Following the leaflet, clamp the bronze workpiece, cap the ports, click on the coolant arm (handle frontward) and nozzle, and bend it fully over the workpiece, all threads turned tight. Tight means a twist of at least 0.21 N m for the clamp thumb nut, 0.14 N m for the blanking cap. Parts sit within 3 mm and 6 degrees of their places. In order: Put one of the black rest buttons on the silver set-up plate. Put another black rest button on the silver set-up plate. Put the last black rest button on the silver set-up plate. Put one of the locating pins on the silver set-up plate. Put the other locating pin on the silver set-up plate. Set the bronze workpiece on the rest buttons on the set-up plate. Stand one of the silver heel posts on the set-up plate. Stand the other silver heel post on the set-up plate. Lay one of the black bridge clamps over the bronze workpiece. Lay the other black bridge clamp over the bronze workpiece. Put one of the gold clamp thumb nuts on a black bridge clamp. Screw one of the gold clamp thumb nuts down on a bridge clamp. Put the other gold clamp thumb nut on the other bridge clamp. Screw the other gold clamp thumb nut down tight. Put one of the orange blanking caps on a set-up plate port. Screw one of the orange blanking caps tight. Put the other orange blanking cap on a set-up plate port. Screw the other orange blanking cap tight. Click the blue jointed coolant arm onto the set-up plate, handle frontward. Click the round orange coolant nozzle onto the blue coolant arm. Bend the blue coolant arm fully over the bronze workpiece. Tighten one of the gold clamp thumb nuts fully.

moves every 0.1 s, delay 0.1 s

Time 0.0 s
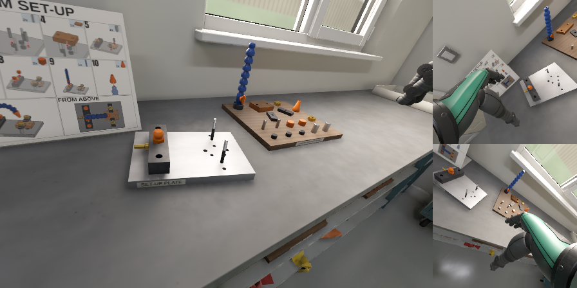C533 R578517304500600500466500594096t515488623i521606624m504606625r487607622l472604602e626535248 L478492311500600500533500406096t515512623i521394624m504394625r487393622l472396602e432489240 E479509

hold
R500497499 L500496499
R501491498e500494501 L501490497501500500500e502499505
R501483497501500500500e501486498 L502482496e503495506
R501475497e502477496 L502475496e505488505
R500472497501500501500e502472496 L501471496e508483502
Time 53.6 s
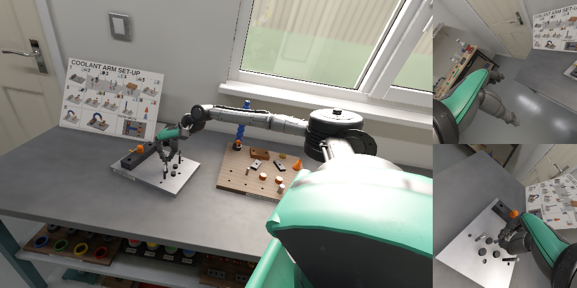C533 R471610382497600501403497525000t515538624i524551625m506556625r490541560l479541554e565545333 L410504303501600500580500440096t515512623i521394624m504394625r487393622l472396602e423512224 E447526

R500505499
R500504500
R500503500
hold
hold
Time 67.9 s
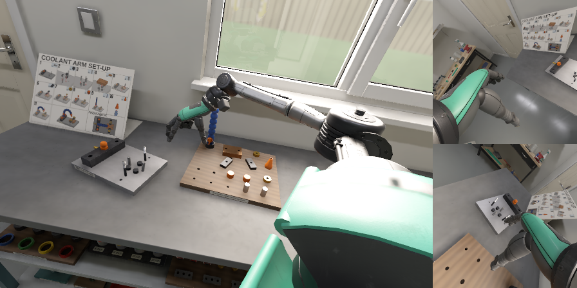C533 R487591385498600500400498495096t515488623i524605625m506606625r490540566l479539560e570543330 L411504303500600500580500439096t515512623i521394624m504394625r487393622l472396602e423512225 E447526

B479481501
B486488500
B493494500
B496493501
B494486501
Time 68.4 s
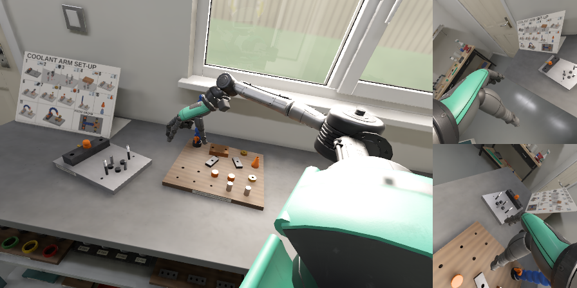C533 R487591385498600500400498495096t515488623i524605625m506606625r490540566l479539560e569543330 L411503303500600500580500439096t515512623i521394624m504394625r487393622l472396602e423512224 E447526

B489475501
B485467501
B484463502
B484464502
B486468501
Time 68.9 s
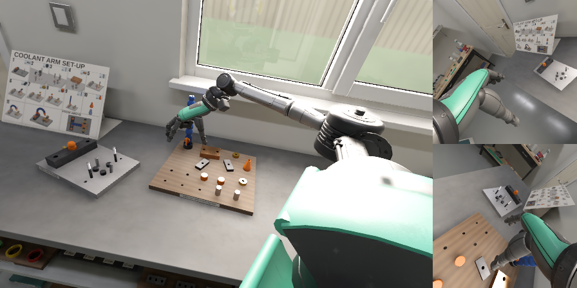C533 R487591385498600500400498495096t515488623i524605625m506606625r490540566l479539560e569543330 L411503303500600500580500439096t515512623i521394624m504394625r487393622l472396602e423512224 E447526

B489476501
B494486501
hold
hold
hold
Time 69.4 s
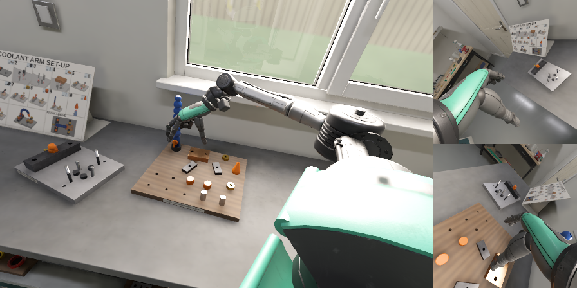C533 R487591385498600500400498495096t515488623i523605625m506606625r490540566l479539560e569543330 L411503303500600500580500439096t515512623i521394624m504394625r487393622l472396602e423512224 E447526

hold
hold
R505506507500501500500
R509513514500503500500
R514521523500505499500
